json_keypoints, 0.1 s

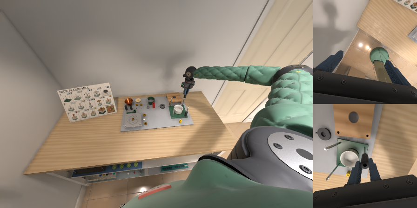R 690 -614 205, 0 0 -100, 5 -100 0, 20. L 589 555 633, 0 0 -100, 0 -100 0, 110. Base. Head -26 45. Camera 134 -37 812, 63 -31 -71, -44 -90 0
{"right": {"points": [689.4, -613.1, 325.4, 688.5, -593.7, 205.3, 690.6, -633.4, 205.5]}, "left": {"points": [589.2, 554.8, 753.3, 588.9, 489.8, 633.2, 588.9, 619.8, 633.3]}, "base": [0.0, 0.0, 0.000], "head": [-0.457, 0.779]}

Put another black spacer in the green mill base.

{"right": {"points": [688.5, -612.5, 313.0, 688.1, -603.0, 193.0, 689.2, -622.9, 193.1]}, "left": {"points": [588.3, 555.1, 753.4, 588.3, 490.1, 633.4, 588.2, 620.1, 633.4]}}
